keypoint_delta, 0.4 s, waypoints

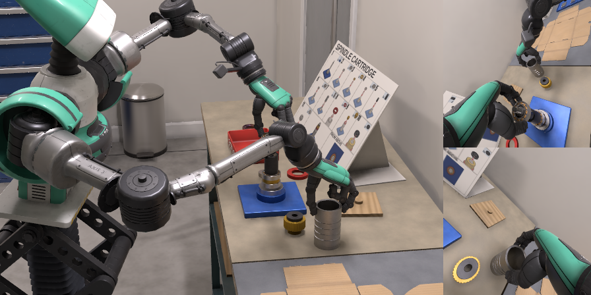R 215 782 1415, 0 100 0, 96 0 28, 51, tips 15 13 124, 24 79 125, 6 79 125, -10 43 56, -22 42 51. L 104 693 1614, 0 100 0, -83 0 56, 39, tips 15 -18 124, 24 -72 126, 6 -71 125, -10 -43 56, -22 -42 51. Camera 875, -1 41 91, 100 2 0

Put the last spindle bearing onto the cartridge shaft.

R500500500514500504486500496t501521496i498488498m500490498r500499500l501499501 L500519500513500491488500508t502479495i498512498m500510497r500500500l501501501
